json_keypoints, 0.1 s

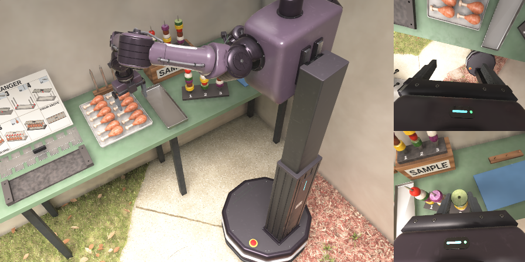R 486 -77 216, 67 -23 -70, -32 -95 0, 39. L 452 430 293, 0 0 -100, 0 -100 0, 110. Base. Camera -533 803 1245, 54 -37 -76, -63 -77 -7
{"right": {"points": [405.1, -49.7, 300.3, 495.2, -48.9, 215.7, 476.4, -105.0, 215.9]}, "left": {"points": [452.3, 430.2, 412.9, 452.0, 365.0, 293.0, 452.0, 495.0, 292.8]}, "base": [0.0, 0.0, 0.000]}

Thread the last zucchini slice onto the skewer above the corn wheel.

{"right": {"points": [405.3, -50.6, 275.3, 493.7, -53.2, 190.4, 477.9, -101.2, 190.5]}, "left": {"points": [452.1, 430.3, 412.9, 451.9, 365.2, 293.0, 451.9, 495.2, 292.8]}}
